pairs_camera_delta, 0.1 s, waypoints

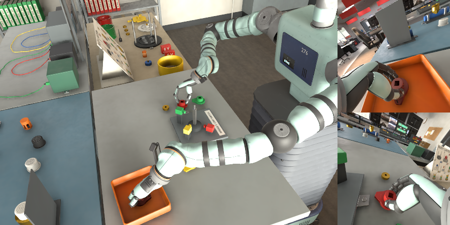R 64 -51 1178, -6 94 33, -94 -17 30, 22, tips 13 24 104, 20 58 105, 6 59 104. L -92 265 820, -18 56 81, 70 -50 51, 28, tips 14 -20 104, 21 -61 106, 5 -61 105. Base. Camera 754, -7 -76 -65

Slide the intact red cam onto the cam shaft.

R: position x=+0 y=+0 z=+1 rotation rx=-0.1 ry=-0.6 rz=-0.6 grip=-14 thumb thumb_x=+5 thumb_y=+31 thumb_z=-15 index index_x=-2 index_y=-18 index_z=-6 middle middle_x=-2 middle_y=-17 middle_z=-7 | L: position x=+0 y=+0 z=+0 rotation rx=-0.1 ry=-0.1 rz=+0.1 grip=+10 thumb thumb_x=+0 thumb_y=+7 thumb_z=+0 index index_x=+0 index_y=-6 index_z=+0 middle middle_x=+0 middle_y=-6 middle_z=+0 | base forward=+0 left=+0 turn_left=+0.0
